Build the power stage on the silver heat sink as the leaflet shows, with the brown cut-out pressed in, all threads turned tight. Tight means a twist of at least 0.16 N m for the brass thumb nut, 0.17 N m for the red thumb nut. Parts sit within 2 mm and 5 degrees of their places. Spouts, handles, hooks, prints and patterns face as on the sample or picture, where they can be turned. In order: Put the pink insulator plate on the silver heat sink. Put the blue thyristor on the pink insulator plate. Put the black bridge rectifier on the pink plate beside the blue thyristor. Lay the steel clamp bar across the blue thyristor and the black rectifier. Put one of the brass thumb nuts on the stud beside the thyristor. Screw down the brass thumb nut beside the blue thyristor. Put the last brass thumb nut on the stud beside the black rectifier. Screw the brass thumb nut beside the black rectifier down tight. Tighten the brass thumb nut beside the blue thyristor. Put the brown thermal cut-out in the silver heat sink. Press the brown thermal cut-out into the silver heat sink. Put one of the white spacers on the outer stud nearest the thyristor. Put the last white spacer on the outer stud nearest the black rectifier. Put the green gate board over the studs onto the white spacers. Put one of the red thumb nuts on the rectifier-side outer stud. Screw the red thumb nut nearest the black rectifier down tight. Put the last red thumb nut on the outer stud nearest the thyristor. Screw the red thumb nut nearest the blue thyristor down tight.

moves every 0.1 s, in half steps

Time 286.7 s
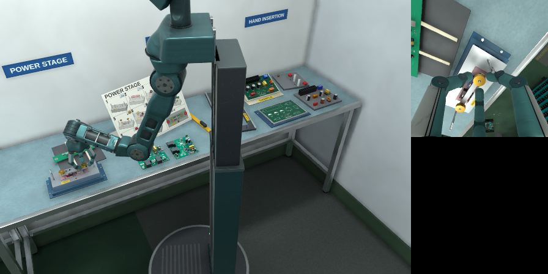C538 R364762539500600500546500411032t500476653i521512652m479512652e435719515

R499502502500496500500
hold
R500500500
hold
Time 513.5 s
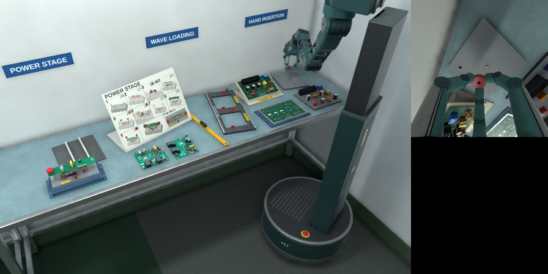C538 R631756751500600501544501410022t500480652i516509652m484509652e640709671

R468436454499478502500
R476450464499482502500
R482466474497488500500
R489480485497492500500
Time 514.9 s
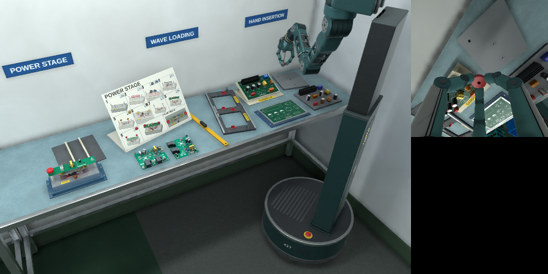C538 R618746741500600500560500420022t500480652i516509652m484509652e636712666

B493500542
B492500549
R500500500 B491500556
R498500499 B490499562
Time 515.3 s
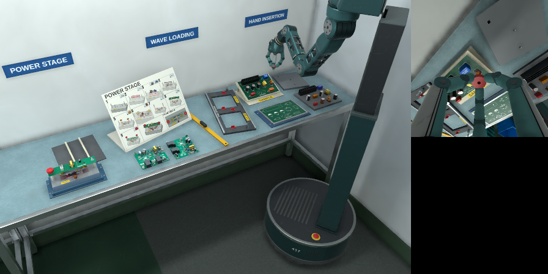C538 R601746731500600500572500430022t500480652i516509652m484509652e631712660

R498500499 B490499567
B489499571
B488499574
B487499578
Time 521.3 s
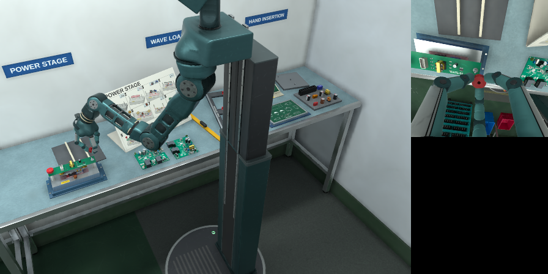C538 R374746545500600500599500511022t500480652i516509652m484509652e449712522

B510500498
B504500499
hold
hold
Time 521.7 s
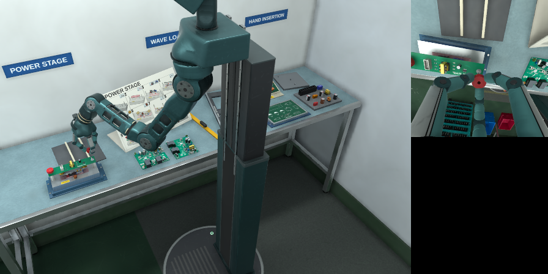C538 R373746545500600500599500511022t500480652i516509652m484509652e447712521

hold
hold
R497512497
R495520496
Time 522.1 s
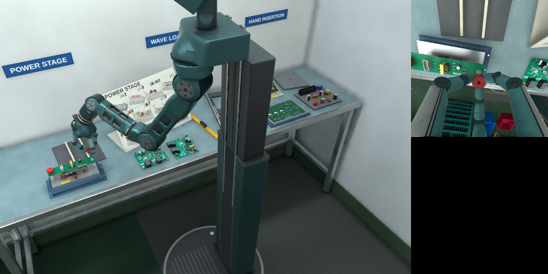C538 R373746545500600500599500511022t500480652i516509652m484509652e447712521

R497524495
R497522495
R498514496
hold
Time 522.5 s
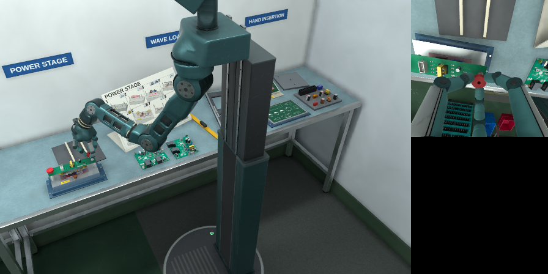C538 R372751544500600500599500511022t500480652i516509652m484509652e448712520

hold
R500500500i491493495m510494495
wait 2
R503502500501498498500i491493495
R504506501i491493495
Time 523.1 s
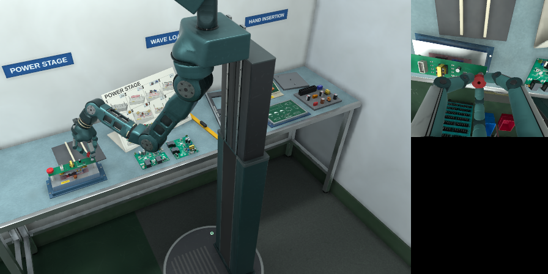C538 R372751544500600500599500511022t500480652i516509652m484509652e448713520

R504508501i491493495
R502508501i491493495
R502508501i491493495
R500508500i491493495
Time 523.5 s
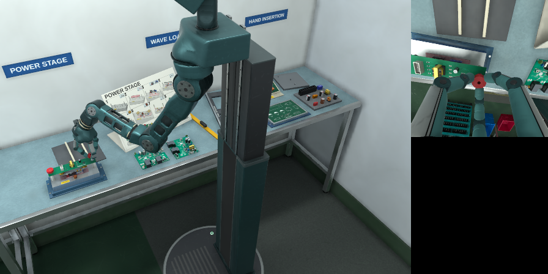C538 R373753544500600500599500512022t500480652i516509652m484509652e448713520

Ri491493495
R501502498i491493495
Ri491493495
Ri491493495
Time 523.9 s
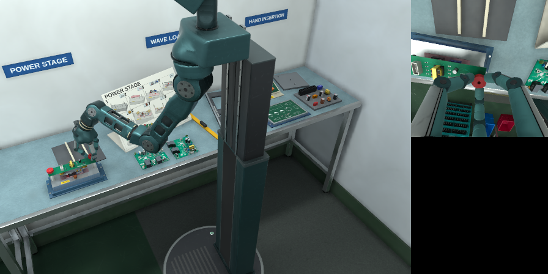C538 R373754544500600500599499512022t500480652i516509652m484509652e449713520

Ri491493495
Ri491493495
R500502500i491493495
R500504500i491493495
R500506500i491493495
R500508500i491493495
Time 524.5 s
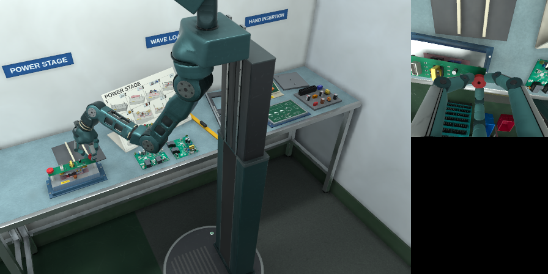C538 R373754544501600500599499512022t500480652i516509652m484509652e449713520

R500506500i491493495
Ri491493495
Ri491493495
Rt500508496i491493495
Ri491493495
Ri491493495
Ri491493495
Ri491493495
Ri491493495
Ri491493495
R502498501i491493495
Ri491493495
Rt500506498i493495497m508496497
Rt500502499i498498499m503498499
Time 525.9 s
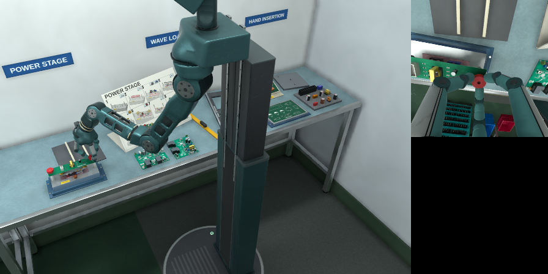C538 R373755544501600500599499512023t500480652i516509652m483510652e449713520

Rt500499500i501500500m499500500
R500498500t500499500i501501500
Rt500499500i502501500m499501500
Rt500498500i502501500m498501500
Rt500497500i502501500
Rt500498500i503502500m497501500
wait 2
Rm499501500
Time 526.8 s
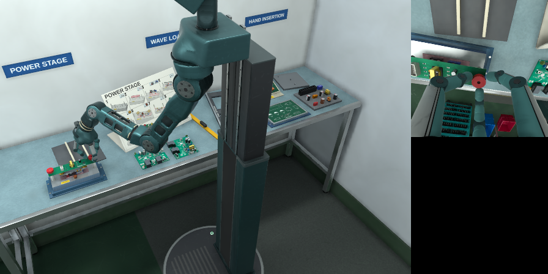C538 R373755544501600500599499512032t500475652i521512652m479512653e449713520

R500492500t500499500
R500486500
R499482502
R499482502
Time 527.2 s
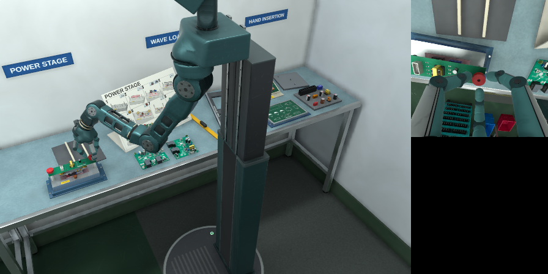C538 R373753544500600500599500512034t500475652i522512652m478513653e448713520

hold
hold
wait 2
Rt500502500i498499500m503498500
Rt500508500i493496500m508496500
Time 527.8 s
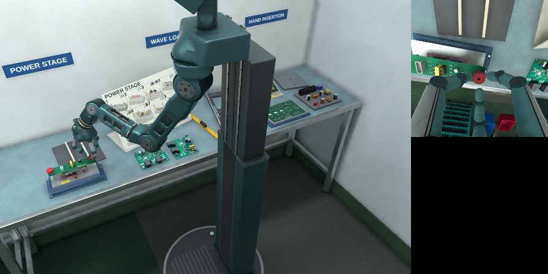C538 R373751544501600500599499512034t500475652i521512652m478512653e448713520

Rt500512500i490494500m510494500
Rt500503499i495497498m505497498
Rt500513494i482490490m518490490
Rt500503500i497499500m502499500
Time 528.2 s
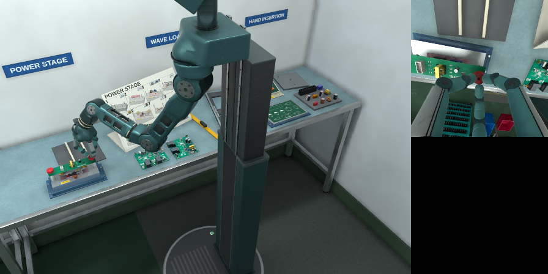C538 R373751544501600500599499512008t500486650i510506650m490506650e448713520

Rt500508497i491495496m510494495
Rt500515491i481489486m520489485
Rt500497501i502501501m498501501
Rt500498502i500500501m500500501
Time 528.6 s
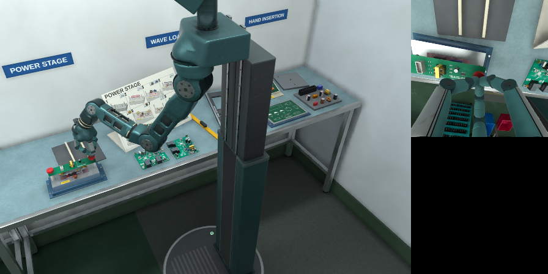C538 R373751544501600500599499512000t500492648i506503648m494503648e448713520

Rt500497503i502501502m498501502
Rt500497503i503502503m496502503
Rt500502499i496498498m504498498
Rt500499500i502501501m497502501
hold
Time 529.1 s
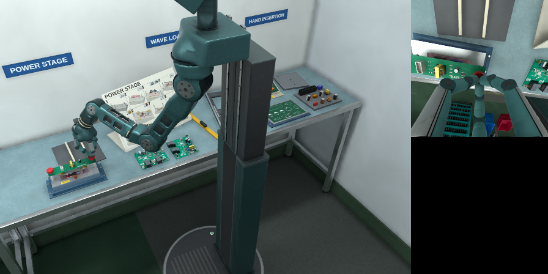C538 R373751544501600500599499512004t500488651i508505651m491505651e448713520

Rt500498501
Ri502501501
R500498500500494500500
R500500497500464500500
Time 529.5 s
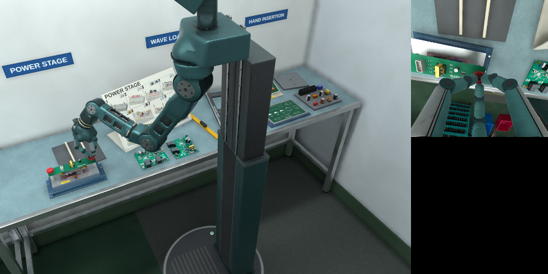C538 R373751544500600500599499516009t500487652i511506652m489506652e448712520

R500500497500430500500
R500500500499412502500
R499500502499408502500
R499500502500408500500
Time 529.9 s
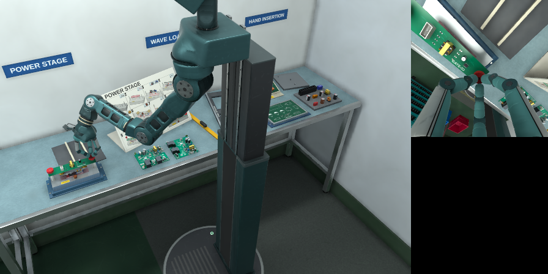C538 R373751544500600501569500572009t500487652i511506652m489506652e443708526

R498500499500408500500
R500504500498408499500
R500508500498422499500
R500510500500492500500
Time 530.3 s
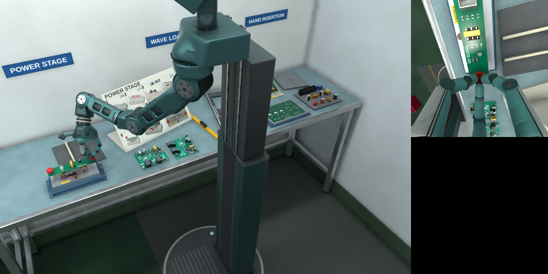C538 R373752544500600500519500598009t500487652i511506652m489506652e435699530

R503514500500566500500
R504514498500604500500
R504514498500612500500m500500501
R504514498500614500500t500503499i498499500m501499500
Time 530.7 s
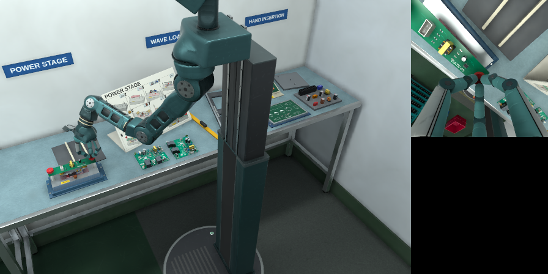C538 R373753544500600501579500561008t500486652i510506651m490506651e443708526

R501512498500614500500t500506497i494497497m505497497
R501506498500612500500t500508496i492496496m507496496
R500498500500598500500t500507497
R500492503500522500500m504498498
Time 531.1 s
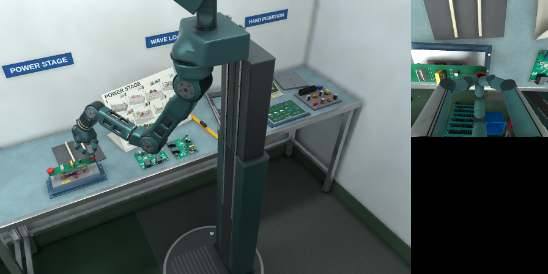C538 R372753544501600500600499495001t500489651i506503650m493504649e449713519

R502490501500440500500t500498501i505503503m496502503
R502492501499400502500
R499496502500392503500
R496498502502390501500t500499501
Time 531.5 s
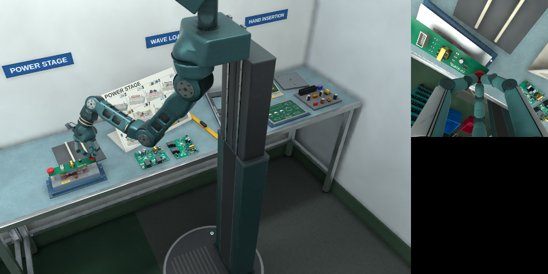C538 R373751544500600500584500554008t500487652i510506652m490506652e445710524

R497500500500388500500
R497504500498390499500
R500506500497406500500
R502510501499480502500
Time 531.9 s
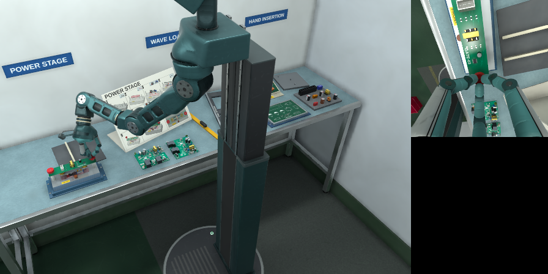C538 R373752544500600500519500598009t500487653i511506652m489506652e435700530

R503514500500562500500
R504514498501604498500
R504514498500612500500
R503514497500614500500
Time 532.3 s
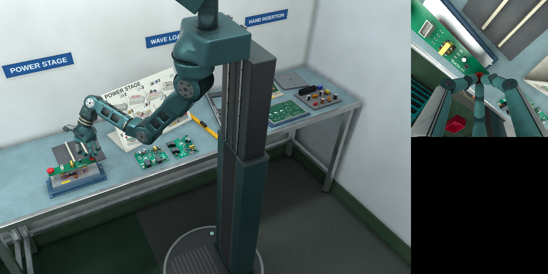C538 R373753544500600501572500569008t500487653i510506652m490506652e443708526

R503512497498614499500i502501501m498501501
R500506497500614500500m498501502
R500498497499598502500
R500494497500522503500i502501502m497502502
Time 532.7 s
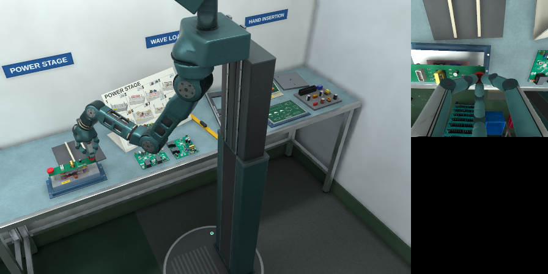C538 R373752544500600500600500495009t500487653i511507652m489506653e448713519

R498492499502440501500
R499494502500400500500i499500500m500500499
R497496503499390502500
R499500502499390502500
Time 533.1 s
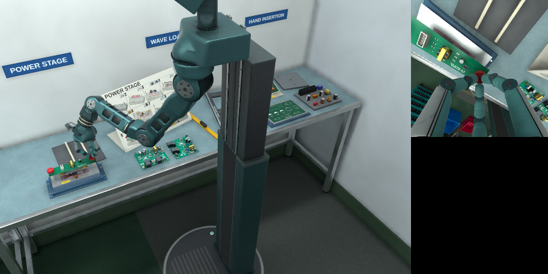C538 R373751544500600500578500563010t500487653i511507653m489507652e445710524

R497500500500390500500
R497502500500390500500
R500506500500404500500
R500512500500480500500
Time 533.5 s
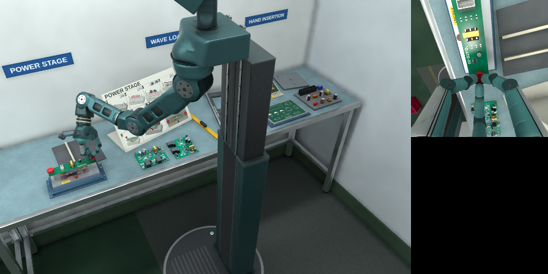C538 R373752544500600501522499598010t500487653i511507653m489506652e435700530

R503514500500562500500
R504514498500604500500
R504514498500614500500m500500501
R503514497498614499500i502501501
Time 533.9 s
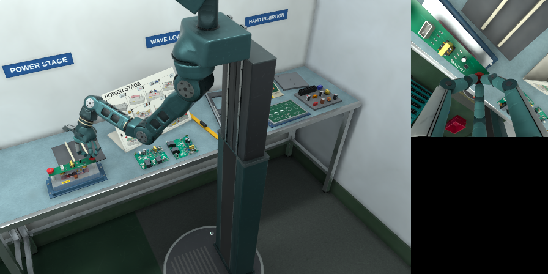C538 R373753544500600501573499568008t500487653i510506652m489506652e443708526

R503512497497612500500
R501506496499614502500
R500498497500598500500
R497494497502522501500i502501502m498501502
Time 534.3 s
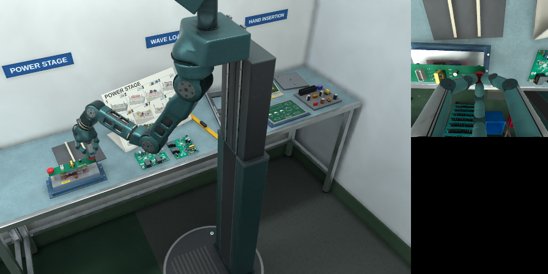C538 R373752544501600500600499495009t500487653i511506652m490506652e448713519

R498492499502440501500
R500494503500400500500i499500500m499500500
R497496503499390502500
R499498502499390502500
